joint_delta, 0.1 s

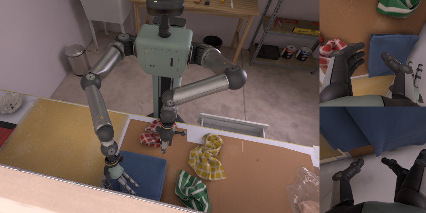R joints 92 16 -104 57 -51 -4 46, 801 -90 952, 50 16 -85, 0 98 19, 42, tips 0 -30 145, 23 103 129, 0 29 146, -23 103 129. L joints 116 25 -114 108 -69 4 -10, 561 107 1012, 26 0 -97, 97 -1 26, 39, tips 0 29 145, 23 -28 147, 0 -28 147, -23 -28 147. Torso joints 743. Base. Camera 1030 170 1979, -60 -12 -79, -20 98 1

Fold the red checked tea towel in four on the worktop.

R532514495536459516472502t500499500i500500500m500501500r500500500 L500500500500500500500501t500500500i500500500m500500500r500501500 B500500500
